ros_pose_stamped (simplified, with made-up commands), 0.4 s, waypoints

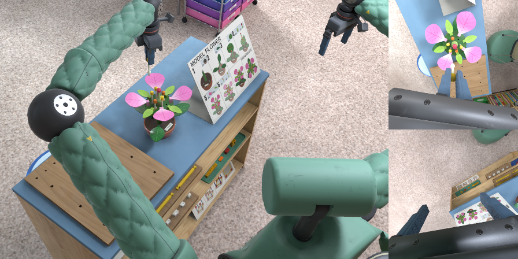R 493 -651 430, 0 0 -100, 0 100 0, 110. L 820 -96 395, 1 1 -100, -98 19 0, 11. Camera -77 450 1293, 48 -42 -77, -60 -80 5
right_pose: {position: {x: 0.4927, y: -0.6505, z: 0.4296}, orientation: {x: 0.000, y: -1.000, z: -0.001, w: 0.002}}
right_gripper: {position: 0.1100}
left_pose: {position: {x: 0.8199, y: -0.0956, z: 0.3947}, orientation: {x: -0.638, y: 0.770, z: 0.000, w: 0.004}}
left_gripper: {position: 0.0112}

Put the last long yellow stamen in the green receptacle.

right_pose: {position: {x: 0.4939, y: -0.6508, z: 0.4285}, orientation: {x: 0.000, y: -1.000, z: -0.001, w: 0.002}}
left_pose: {position: {x: 0.7996, y: -0.1525, z: 0.3169}, orientation: {x: -0.649, y: 0.761, z: -0.002, w: 0.001}}
left_gripper: {position: 0.0002}
